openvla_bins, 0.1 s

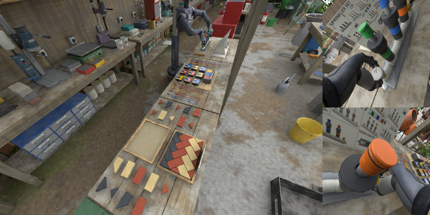R 666 -981 2128, 5 69 72, 54 59 -60, 20, tips 16 30 124, 24 65 125, 6 65 125, -10 41 57, -22 41 52. L 835 -1242 2345, 5 69 72, -41 -65 65, 38, tips 15 -19 124, 24 -72 125, 6 -73 126, -10 -41 57, -22 -41 52. Base. Camera 959, -5 -69 -72

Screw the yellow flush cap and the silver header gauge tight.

128 128 128 129 130 130 15 127 122 130 129 131 129 128 131 129 128 128 128 128 128 128 128 128 127 127 131 132 65 128 135 130 128 125 129 128 124 130 128 129 129 128 128 128 128 128 128
